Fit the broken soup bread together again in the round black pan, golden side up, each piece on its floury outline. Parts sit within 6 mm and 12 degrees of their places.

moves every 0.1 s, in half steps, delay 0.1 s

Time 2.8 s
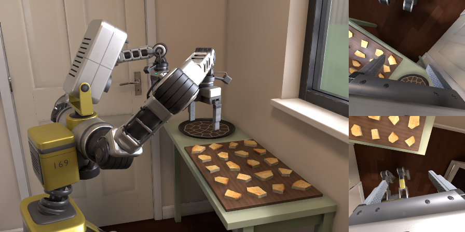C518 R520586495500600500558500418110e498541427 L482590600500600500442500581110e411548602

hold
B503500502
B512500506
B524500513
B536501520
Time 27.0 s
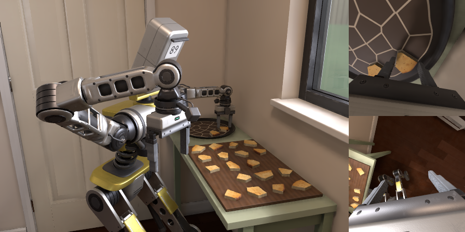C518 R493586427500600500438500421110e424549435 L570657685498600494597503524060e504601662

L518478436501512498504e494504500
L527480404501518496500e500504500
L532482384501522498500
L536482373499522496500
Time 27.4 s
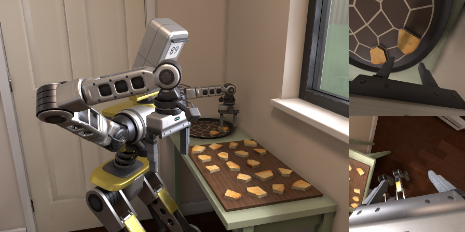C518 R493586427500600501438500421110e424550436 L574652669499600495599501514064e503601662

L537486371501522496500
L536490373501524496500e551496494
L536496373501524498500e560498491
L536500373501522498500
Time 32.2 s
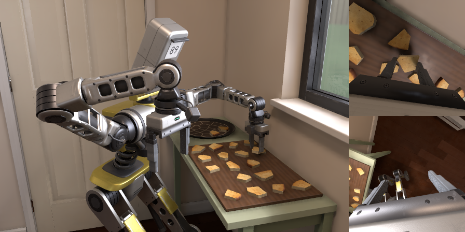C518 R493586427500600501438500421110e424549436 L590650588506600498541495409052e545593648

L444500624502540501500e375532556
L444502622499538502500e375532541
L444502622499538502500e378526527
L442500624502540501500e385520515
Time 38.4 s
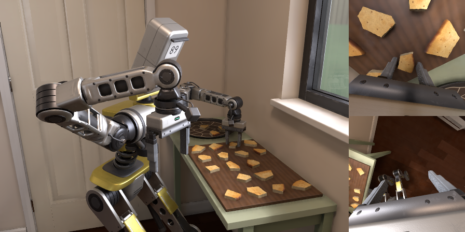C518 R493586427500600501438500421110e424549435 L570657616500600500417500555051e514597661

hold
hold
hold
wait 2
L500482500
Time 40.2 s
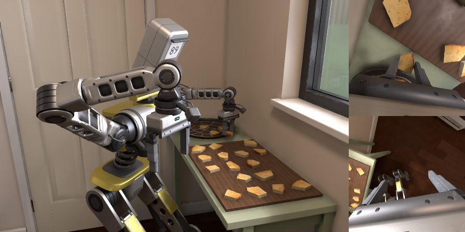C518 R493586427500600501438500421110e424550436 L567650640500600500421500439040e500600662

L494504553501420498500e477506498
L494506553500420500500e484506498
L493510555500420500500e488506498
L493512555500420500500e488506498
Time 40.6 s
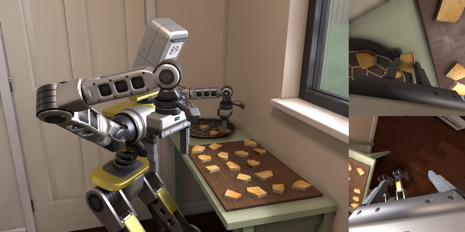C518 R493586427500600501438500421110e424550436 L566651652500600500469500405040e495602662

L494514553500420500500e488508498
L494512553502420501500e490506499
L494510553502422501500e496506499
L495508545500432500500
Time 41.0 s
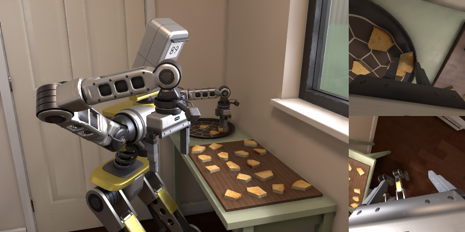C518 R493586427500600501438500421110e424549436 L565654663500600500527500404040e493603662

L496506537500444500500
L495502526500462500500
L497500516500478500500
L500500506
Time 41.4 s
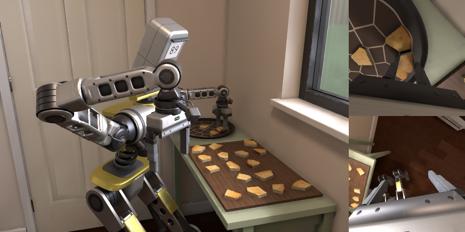C518 R493586427500600501438500421110e424549436 L564655671500600500560500420040e492603662

hold
L500500500502500501500
hold
hold
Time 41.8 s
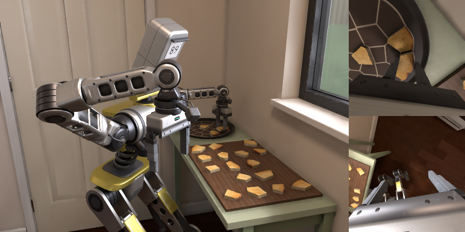C518 R493586427500600501438500421110e424549436 L564655671500600500562500421040e492603662

L501508498
L501516498498500499500
L501520498
L500518500e501514498
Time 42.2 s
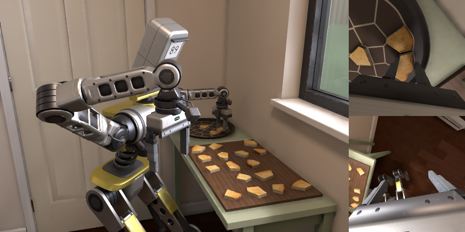C518 R493586427500600501438500421110e424549436 L564657671500600500562500421040e492603662

L499512502e501512498
L500506500e498504499
L500502500
L500502500500500500505
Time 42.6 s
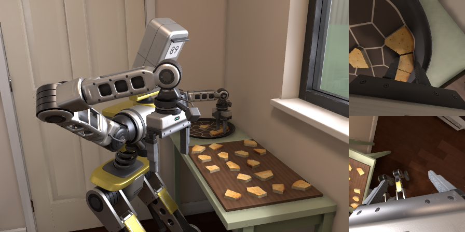C518 R493586427500600501438500421110e424549436 L564659671500600500562500421040e492605661

hold
L500500500
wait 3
L501486498
L502474494
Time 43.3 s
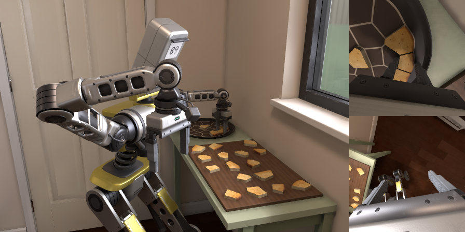C518 R493586427500600501438500421110e424550436 L564659671500600500562500421045e492605661

L504472470500504500500
L509478439500508500518
L515480410500510500500e515502501
L517480391500512500500e523504502
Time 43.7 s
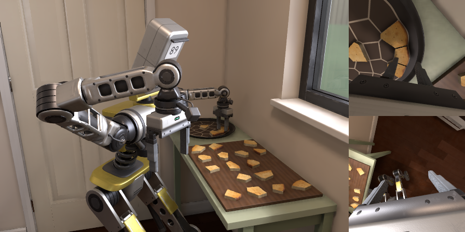C518 R493586427500600500438500421110e424550436 L565654664500600500559500420053e493603662

L518480383500514500500e537496502
L518482381500514500500e548494502
L518490381500514500500e559496500
L518496381500514500500
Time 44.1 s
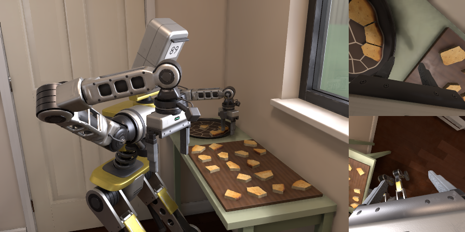C518 R493586427500600500438500421110e424549436 L569650640500600500551500414063e500603662

L518500381497514501500
L518502381497514501500
L518508383498514499500
L517512385500514500500
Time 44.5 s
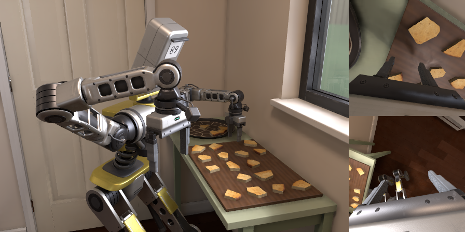C518 R493586427500600500438500421110e424549435 L572650615500600500542500409063e517600661

L516512400500512500500
L514510418498508499500
L509506444498506499500
L505502468
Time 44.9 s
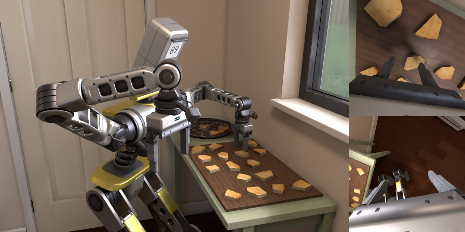C518 R493586427500600500438500421110e424549435 L576652594500600501534500406063e536595654

L503500486
hold
hold
hold
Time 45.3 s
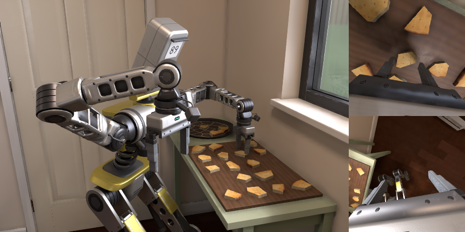C518 R493586427500600501438500421110e424549435 L576652589500600500533500406063e540594651

hold
L500514500
L500526500500502500500
L500522500
L500510500
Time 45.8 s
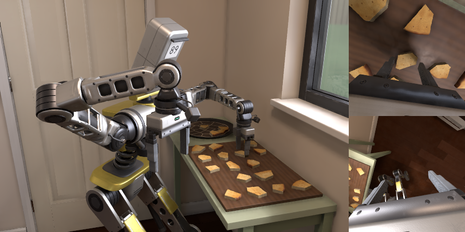C518 R493586427500600501438500421110e424549435 L576655589500600500533500405063e540594651

hold
hold
L500500500500500500486
hold
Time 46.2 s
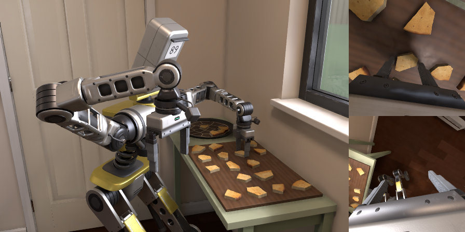C518 R493586427500600501438500421110e424549435 L576656589500600500532500405063e540594651

hold
hold
hold
hold
L499482502
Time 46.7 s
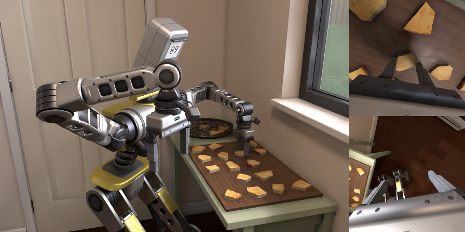C518 R493586427500600501438500421110e424549435 L576656589500600500532500405051e540594651

L499466508500504500500
L493464533500518500500
L485474567500534500500e433522534
L478486600501552498500e400534543
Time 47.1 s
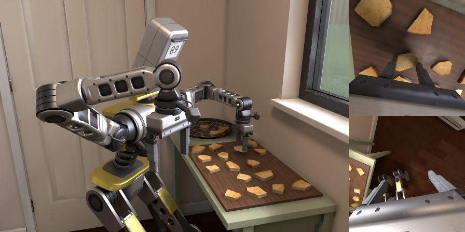C518 R493586427500600501438500421110e424549435 L575650594500600500524500403051e537594653

L473496620501564496500e377536542
L471500630503570497500e375530530
L471500632503572497500e380526517
L471500632503572497500e394516505
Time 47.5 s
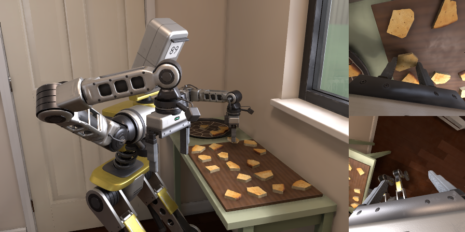C518 R493586427500600501438500421110e424549436 L570649620503600500478501402051e513601661

L469500631505570498500e403508500
L469502631505570498500e417504494
L471502632505572498500e435500492
L471510632505572498500e446496492
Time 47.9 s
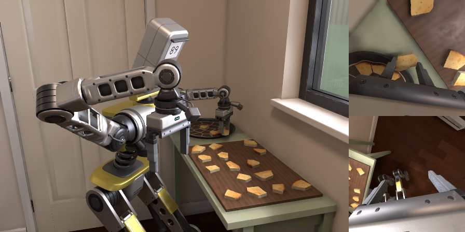C518 R493586427500600501438500421110e424549436 L563649648505600500433504425051e492604661

L472516628507570498500e462496493
L476518610507562498500e474494495
L481516591505552498500e486496497
L487510561504536499500e496502499
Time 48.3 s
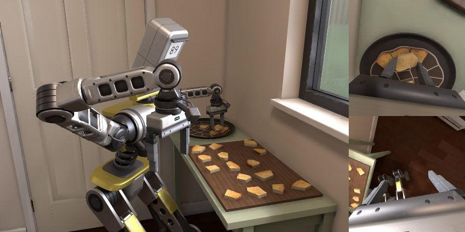C518 R493586427500600501438500421110e424549436 L557652673507600501407507464051e483603660

L494506536503520499500
L497502514502510501500
L499500504
hold
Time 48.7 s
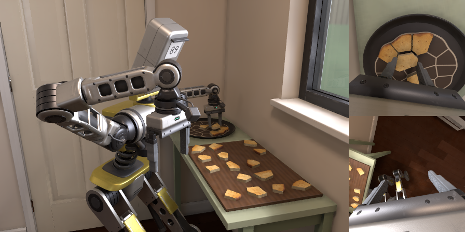C518 R493586427500600501438500421110e424549436 L556654680507600501403507477051e482604660

hold
L502508501501498498500
L503516499
L501520498500498500500
L500518500
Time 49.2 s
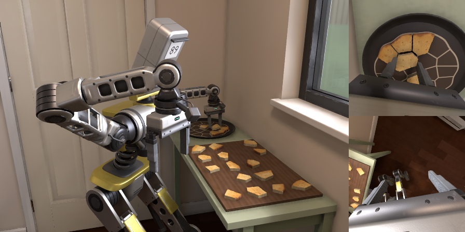C518 R493586427500600501438500421110e424549436 L556655680508600502403508477051e482604660

L500514500
hold
L500502500
L500500500500500500505
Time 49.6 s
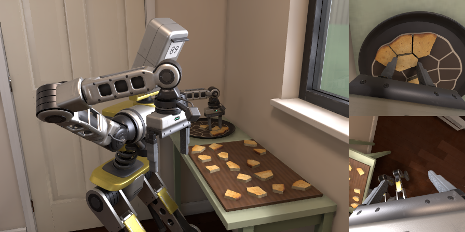C518 R493586427500600501438500421110e424549436 L556658680508600502403508476051e482604660

hold
L500500500
hold
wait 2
L501486498
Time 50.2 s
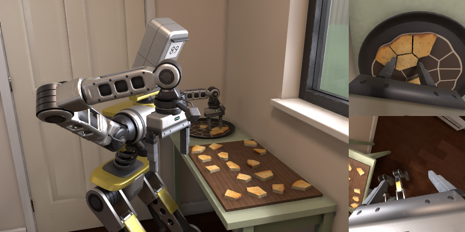C518 R493586427500600501438500421110e424549436 L556658680508600502403508476056e482604660

L504474495
L516472474500502500500
L531478449499502502515e523496506
L548480424499504504500e544500509
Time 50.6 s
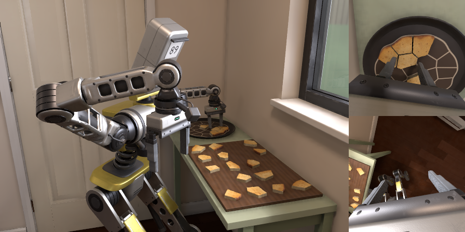C518 R493586427500600501438500421110e424549436 L557654677508600502403508476056e483603660

L560480409499504504500e560496510
L562484401499506504500e569490509
L563490399499506504500e574488507
L563498399499504504500e584488502
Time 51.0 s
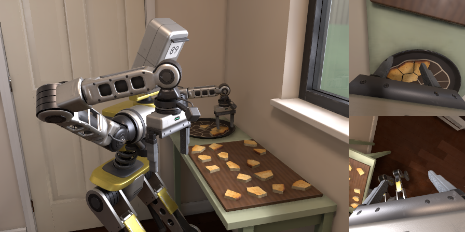C518 R493586427500600501438500421110e424549436 L569650659505600501402505480071e494602662

L562502401499504504500e588490497
L562506401499506504500e593490490
L560512402499506502500
L553512415499504502500
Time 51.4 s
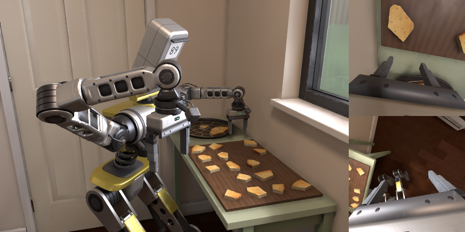C518 R493586427500600501438500421110e424550436 L582650638502600500401502483071e513599661

L543510432499502502500
L529504453499502502500
L516502472
L507500487
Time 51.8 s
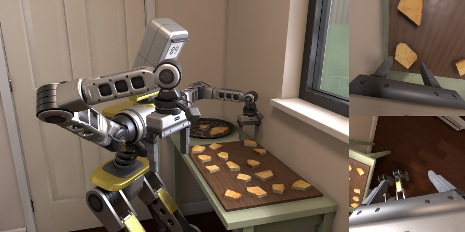C518 R493586427500600500438500421110e424550436 L592652623500600500401500485071e528596657

L503500497
hold
hold
L499514502
L499526502
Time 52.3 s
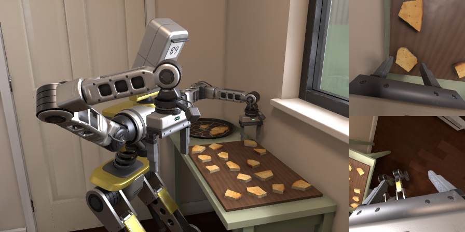C518 R493586427500600501438500421110e424550436 L593652621500600500401500486071e530596657

L499524502
L500510500
hold
hold
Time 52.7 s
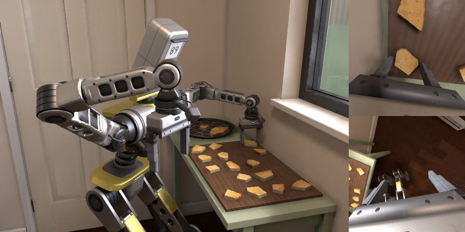C518 R493586427500600501438500421110e424550436 L593656622500600500401500486071e530596657

L500500500498502499486
hold
L500500500500500500500
hold
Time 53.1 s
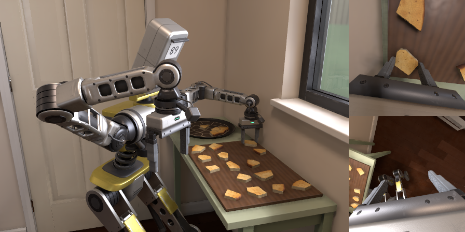C518 R493586427500600501438500421110e424550436 L592656622500600500401500487059e530596657

hold
hold
L500484500
L498468506
L486464529500502500500
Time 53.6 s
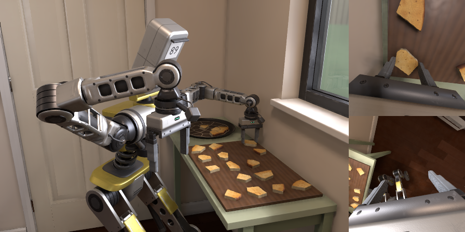C518 R493586427500600501438500421110e424550436 L592655622500600500401500486059e530596657

L472472556499504502500e454514516
L460486584499506502500e438520519
L452496600501508503500e430516518
L447500609501508503500e427512515
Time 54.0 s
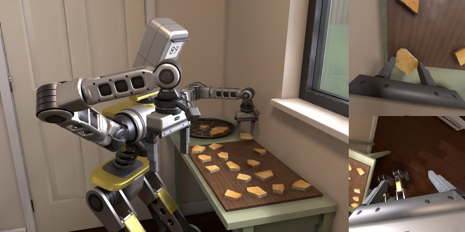C518 R493586427500600501438500421110e424549436 L587649632499600500401499489059e521598660

L446500610501508504500e428510511
L448500611499508504500e440504507
L447500609501508503500e444504504
L447500609501508503500e451498502
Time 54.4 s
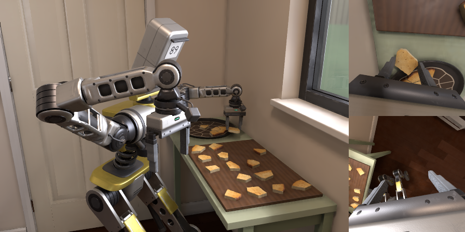C518 R493586427500600501438500421110e424550436 L576649656497600499400497495059e506600662

L447504609501508503500e464500500
L449512609501508504500e475500500
L448518607501508504500e481498500
L454518594501506503500e487498500
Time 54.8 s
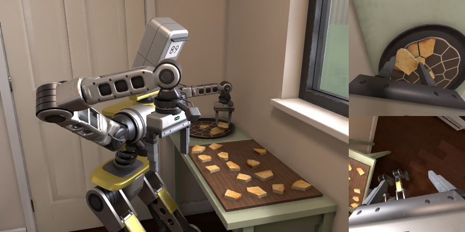C518 R493586427500600500438500421110e424549435 L565650679495600500400495500059e498600662

L463514576502506501500
L476508551
L486502529500502500500
L495500513
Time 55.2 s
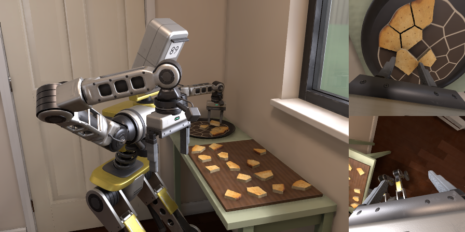C518 R493586427500600501438500421110e424550436 L557654695494600500400494504059e496600662

hold
hold
hold
hold
L501508498
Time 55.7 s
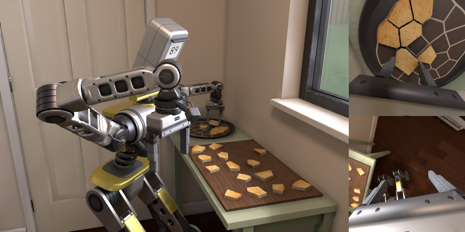C518 R493586427500600501438500421110e424550436 L556654697494600500400494505059e496599662

L501516498501500503500
L500520500
L502518501500500500500
L500512500
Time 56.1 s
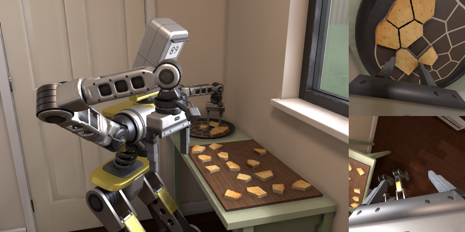C518 R493586427500600501438500421110e424550436 L556656697493600500400493505059e496600662

L500506500
hold
L500502500500500500505
hold
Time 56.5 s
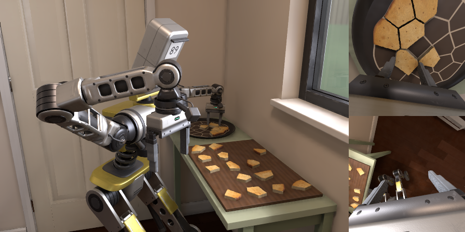C518 R493586427500600501438500421110e424550436 L556658697493600500400493505059e496600662

hold
hold
hold
hold
L501486498
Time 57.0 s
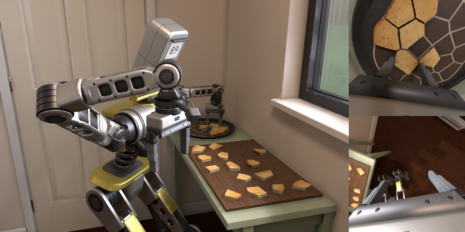C518 R493586427500600501438500421110e424550436 L556658697493600500400493505064e496600662

L503474492
L511472468500506500500e494498500
L522478438499510497500e490504499
L533480406499514497500e490502499
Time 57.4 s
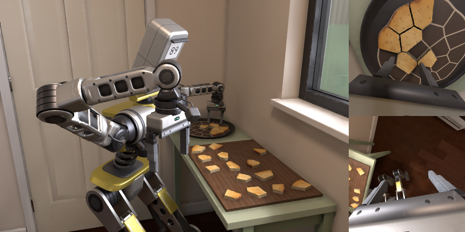C518 R493586427500600501438500421110e424550436 L557654694493600500400493506064e496599662

L538480384499518497500e498500499
L542484375499520497500e513506500
L544490374499520497500e527504501
L542496373499520497500e538504501
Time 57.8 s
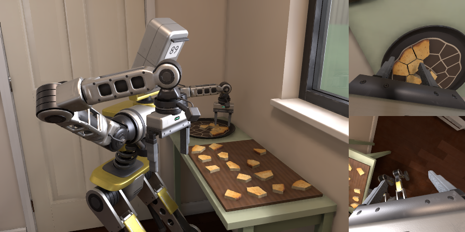C518 R493586427500600500438500421110e424549436 L566650668496600501402496520064e496600662

L543498371499520497500e549500500
L544500374497518497500e560498498
L544502374497518497500
L544500374499520497500
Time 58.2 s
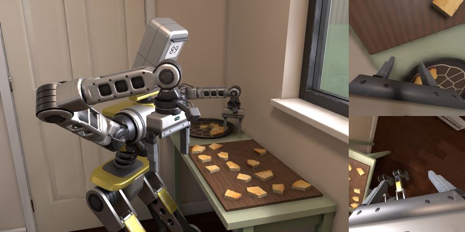C518 R493586427500600500438500421110e424549436 L575650641498600501406498534064e506600662

L542500373499520497500
L542500373499520497500
L542500375499520496500
L542500375499520496500
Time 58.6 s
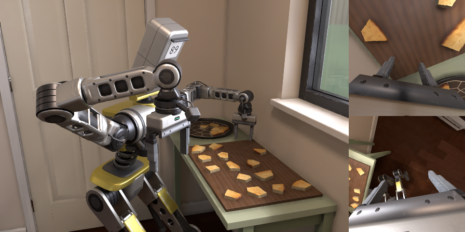C518 R493586427500600500438500421110e424549436 L584650614500600501412499547064e525596659

L542500375499518497500
L544498374499518497500
L544498374499520496500
L542500373499520496500e589480410
